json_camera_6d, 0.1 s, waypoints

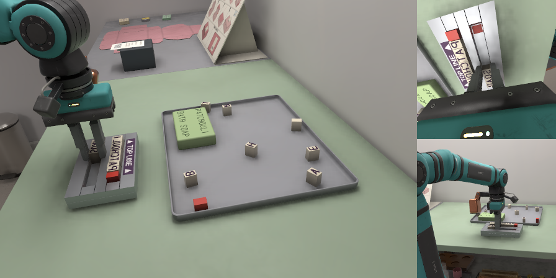R -213 23 579, 7 85 52, -98 15 -11, 19. Camera 349, -8 -85 -52
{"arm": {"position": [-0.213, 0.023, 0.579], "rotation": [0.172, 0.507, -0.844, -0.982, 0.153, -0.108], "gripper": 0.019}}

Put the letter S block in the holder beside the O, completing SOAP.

{"arm": {"position": [-0.213, 0.023, 0.580], "rotation": [0.177, 0.508, -0.843, -0.982, 0.154, -0.114], "gripper": 0.026}}
